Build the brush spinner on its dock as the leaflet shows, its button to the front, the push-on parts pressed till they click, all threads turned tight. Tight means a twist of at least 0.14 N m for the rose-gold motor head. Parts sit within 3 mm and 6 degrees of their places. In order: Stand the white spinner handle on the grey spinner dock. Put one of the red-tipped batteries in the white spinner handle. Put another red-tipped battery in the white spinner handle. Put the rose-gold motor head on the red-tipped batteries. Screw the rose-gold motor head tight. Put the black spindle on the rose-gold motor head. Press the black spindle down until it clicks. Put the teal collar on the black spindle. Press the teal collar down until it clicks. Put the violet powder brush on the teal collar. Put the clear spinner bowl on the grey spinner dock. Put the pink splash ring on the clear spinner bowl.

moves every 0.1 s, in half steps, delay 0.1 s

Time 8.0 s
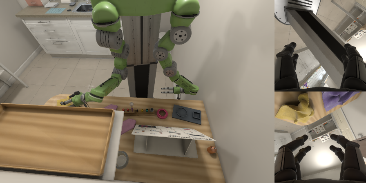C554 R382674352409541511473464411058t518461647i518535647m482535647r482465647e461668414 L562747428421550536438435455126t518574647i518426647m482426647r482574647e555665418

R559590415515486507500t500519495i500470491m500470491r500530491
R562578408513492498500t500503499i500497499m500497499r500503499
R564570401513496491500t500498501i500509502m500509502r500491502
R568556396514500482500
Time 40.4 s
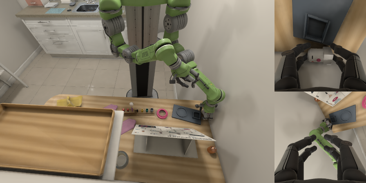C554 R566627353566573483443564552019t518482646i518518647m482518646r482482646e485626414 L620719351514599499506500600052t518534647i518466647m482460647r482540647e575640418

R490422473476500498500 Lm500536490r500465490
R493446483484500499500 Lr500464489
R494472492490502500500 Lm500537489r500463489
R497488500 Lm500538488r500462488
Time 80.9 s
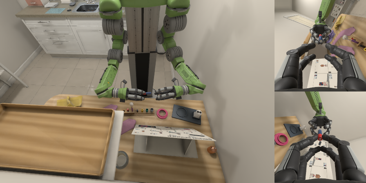C554 R502657353599506489502406465008t518488646i518512646m482506644r482495644e454645435 L525657353402505483499594534026t518521647i518479646m482480646r482521647e562645436

hold
hold
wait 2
Re499488498 L494500502501500502500
L488500501
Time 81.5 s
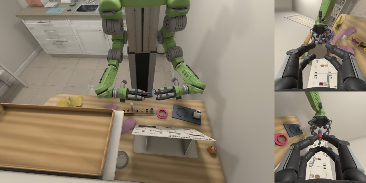C554 R502657353599505489501406466008t518488646i518512646m482506644r482495644e454645435 L525657353402505483499594534026t518521647i518479646m482480646r482521647e562645436

Re499492498 L481502501500498503500e495512506
Re500498500 L474504502e493528510
Re500496500 L470500502e491524509
Rt500514494i500482492 L471498501501500502500e494512505
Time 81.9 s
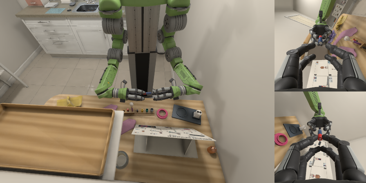C554 R502657353599505489501406466008t518488646i518512646m482506644r482495644e454644435 L520657353402504482498594534026t518521647i518479646m482480646r482521647e561647437

Re499498498 L478498501e495512504
L486500501e497510502
L492498503e498504501
R500500503 Le498502501
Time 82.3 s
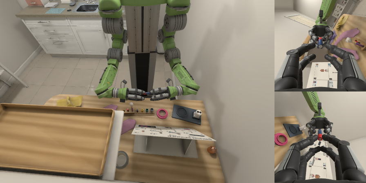C554 R502657352599505489501406466008t518488646i518512646m482506644r482495644e454643435 L516657353402503482497594535026t518521647i518479646m482480646r482521647e559649438

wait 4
L501500502
hold
L501500502
hold
hold
hold
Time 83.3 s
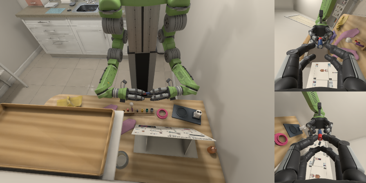C554 R502657353599505489501406466008t518488646i518512646m482506644r482495644e454643435 L516657353402503482497594535026t518521647i518479646m482480646r482521647e559650438

Lt500495500i500504500m500504500r500495500
hold
Lt500495500m500504500r500495500
Lt500495500i500504500m500504500r500495500
Lt500495500m500504500r500495500
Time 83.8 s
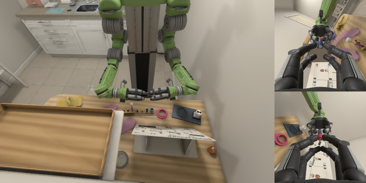C554 R502657353599505489501406466008t518488646i518512646m482506644r482495644e454643435 L516657353402503482497594535017t518516647i518483646m482484646r482516647e559650438

Lt500495500i500504500m500504500r500495500
Lt500499500i500504500m500504500r500496500
Lt500497499i500503499m500503499r500496499
Lt500492496i500510496m500509496r500490495
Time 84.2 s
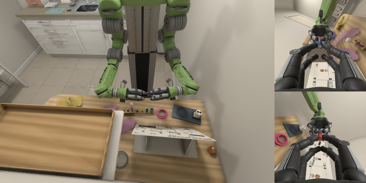C554 R502657353599505489501406466008t518488646i518512646m482506644r482495644e454643435 L516657353402503482497594535011t518513647i518485647m482488646r482511647e559650438

Lt500486493i500517492m500515492r500484491
Lt500486493i500518492m500515493r500485492
Lt500486494i500519492
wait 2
Rt500507497i500490496m500494497r500506497
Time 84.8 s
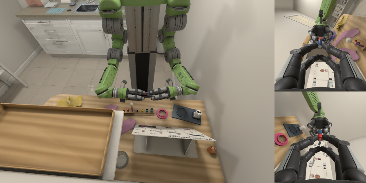C554 R502657353599505489501406466009t518488646i518512646m482507644r482495644e454643435 L516657353402503482497594535008t518511646i518487646m482494644r482505643e559650438

Rt500499500i500499500m500499500r500501500
Ri500501500m500501500r500499500
Rt500499500i500501500m500502500r500499500
Rt500499500i500502500m500502500r500498500
Rt500497500i500502500m500502500r500497500
Rt500493500i500507500m500509501r500490501
Rt500495500i500506500m500510502r500489502
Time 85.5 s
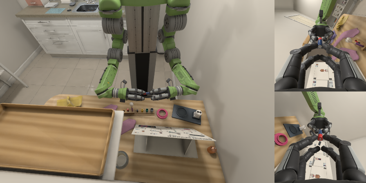C554 R502657353599505489501406466015t518484646i518515647m482510644r482492644e454643435 L516657353402503482497594535008t518511646i518487646m482494644r482505643e559650438

Rt500497500m500509502r500490502
Rt500499500r500494501
Rm500503501
Rr500498500
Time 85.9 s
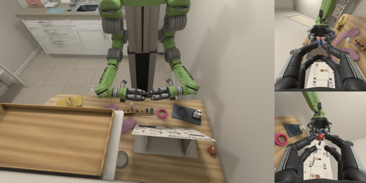C554 R502657353599505489501406466025t518479646i518521647m482520646r482480646e454643435 L516657353402503482497594535008t518511646i518487646m482494644r482505643e559650438

hold
R497498502 L501498502
R491498501 L504498502
R484498502 L507498503
R472500503 L518502502496500495500
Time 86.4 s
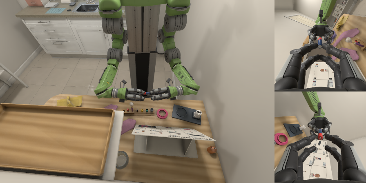C554 R501657352599505489501406466025t518479646i518521647m482520647r482479646e454643435 L517657353402503482497594535008t518511646i518487646m482494644r482505643e559650438

R457500499497500500500 L532506499495502489500
R440500496493500500500 L552514497488504477500
R424498494488500501500 L574524493481506460500
R411498493485502503500 L595532491473508446500
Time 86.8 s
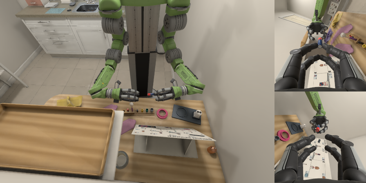C554 R490657352599505488501405469025t518479646i518521647m482520647r482479646e452643433 L525660352402514483509595529008t518511646i518487646m482494644r482505643e561649436

R402496494481504508500 L609540487469512433500
R397492498479508512500 L619544488469516426500
R395488502479512515500 L624544487470520425500
R396488506482516516500 L625542489473522426500
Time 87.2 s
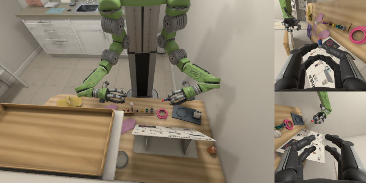C554 R470656350598509483506402482025t518479646i518521647m482520647r482479646e445642428 L549670349417554485554584506008t518511646i518487646m482494644r482505643e567646429

R397488508481516518500 L623542490476524426500
R396486506481516518500 L625542491480526428500
R396486506481518518500 L623540490484528427500e512506476
R400486508483518517500 L619538490488528432500
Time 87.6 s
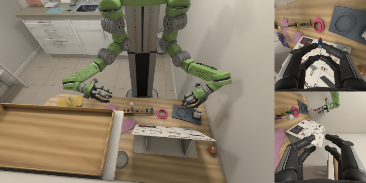C554 R447654350594518470517402494025t518479646i518521647m482520647r482479646e439641429 L576680347452586485587546482008t518511646i518487646m482494644r482505643e572645423

R408486510485516516500 L609538493493528439500
R427488508488512514500 L588536495495524449500
R450492506491508511500 L563534499497516462500
R471496504495504506500 L537528500499510478500
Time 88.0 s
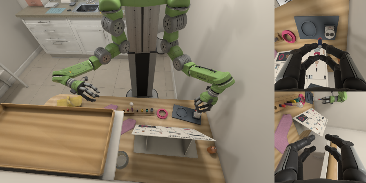C554 R430652351588524458527404502025t518479646i518521647m482520647r482479646e433639429 L598688345486598487593509464008t518511646i518487646m482494644r482505643e574650419

L514520502500504490500
L501510502
L498504501
hold
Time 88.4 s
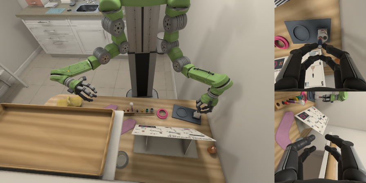C554 R427652351587525457529404503025t518479646i518521647m482520647r482479646e431639429 L602692345492599488592503461008t518511646i518486646m482494644r482505643e574654419

R500498503
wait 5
R502498503
hold
hold
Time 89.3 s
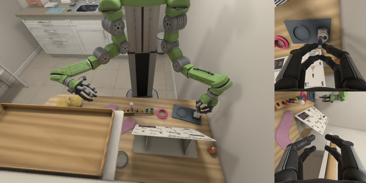C554 R427652351587525457529404503025t518479646i518521647m482520647r482479646e431639429 L602692345492599488592502462008t518511646i518486646m482494644r482505643e573654419

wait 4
L502500503497500500500t500487495i500520491
L504500505496500501500
L503504508496500501500
L502506506
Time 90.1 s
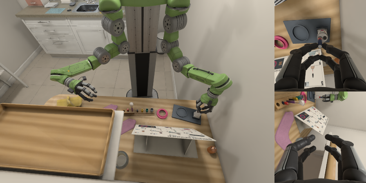C554 R427652351587525457529404503025t518479646i518521647m482520647r482479646e431639429 L602692346492599486592502462008t518511647i518487646m482494644r482505643e573655419

L501510504
L501508502
L500506500
hold
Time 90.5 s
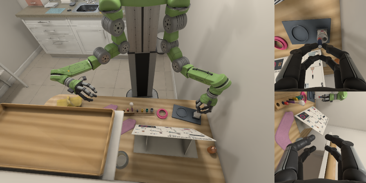C554 R427652351587525457529404503025t518479646i518521647m482520647r482479646e431639429 L602694346492599485592502462008t518511647i518487646m482494644r482505643e573656420

hold
hold
hold
L502504503
hold
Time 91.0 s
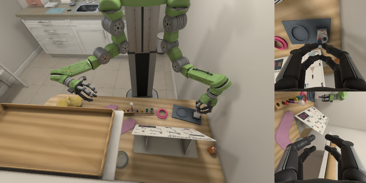C554 R427652351587525457529404503025t518479646i518521647m482520647r482479646e431639429 L602694346492599485592501462008t518511647i518487646m482494644r482505643e573656420

L502506503
L501508502
hold
Lt500486493i500518492
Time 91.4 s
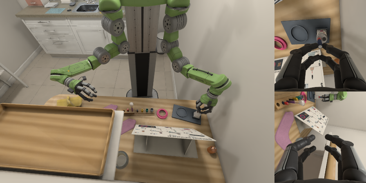C554 R427652351587525457529404503025t518479646i518521647m482520647r482479646e431639429 L603694346492599485592501461008t518511647i518487645m482494644r482505643e573656420

hold
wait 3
L502508503
L502512503
hold
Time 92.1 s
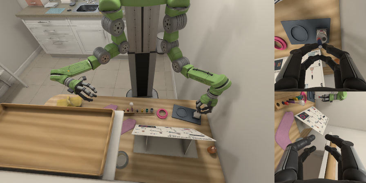C554 R427652351587525457529404503025t518479646i518521647m482520647r482479646e431639429 L603695346492599485592501461008t518512647i518488645m482494644r482505643e573657420

L501504502
hold
hold
hold
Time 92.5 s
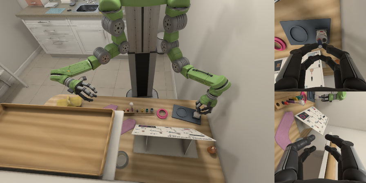C554 R427652351587525457529404503025t518479646i518521647m482520647r482479646e431639429 L603696346492599485592502462008t518511647i518487645m482494644r482505643e573657420

hold
Re500490500 L501506502e497492502
L501512502e496496505
Re499494498 L501518502e498506504
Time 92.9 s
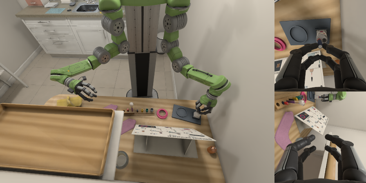C554 R427651351587525457529404503025t518479646i518521647m482520647r482479646e431638429 L603697346492599485592502461008t518511647i518487645m482494644r482505643e573657420

L500524503
L500520503
L501516502
L501508502
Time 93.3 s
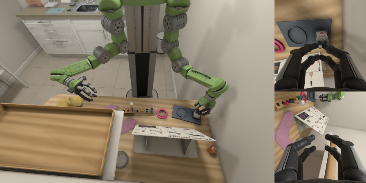C554 R427652351587525457529404503025t518479646i518521647m482520647r482479646e431637429 L603701346492599485592502461008t518511647i518487645m482494644r482505643e573658421

hold
hold
Lt500489495i500513495m500509496r500491496
Lt500496499i500505499m500503499r500497499
Lt500501500i500499500m500499500r500501500
